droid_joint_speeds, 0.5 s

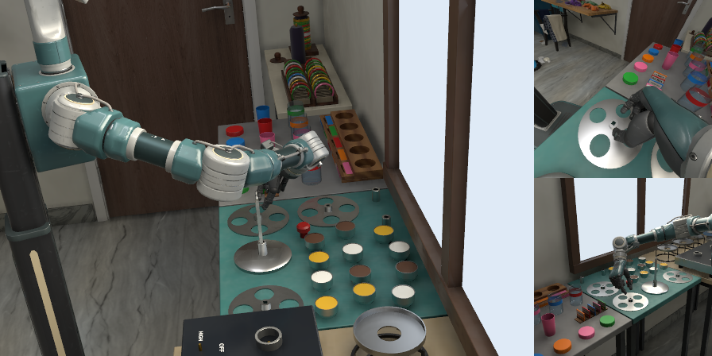R joints 69 39 -86 74 123 -75 -53, 484 -87 858, -47 2 -88, 5 100 0, 20, tips 15 23 124, 15 71 125, 6 43 74, -10 40 66, -21 39 59. Torso joints 703. Base. Camera 23 -1631 1745, 26 85 -46, 94 -34 -9

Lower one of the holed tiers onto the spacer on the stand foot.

[-0.09, -0.02, -0.07, -0.01, -0.01, 0.12, -0.07, 0.79, 0.000, 0.000, 0.000, 0.000, 0.000, 0.000, 0.000, 0.000, 0.000, 0.000, 0.000, 0.000, 0.000, 0.000, 0.000, 0.002, 0.000, 0.000, 0.000]
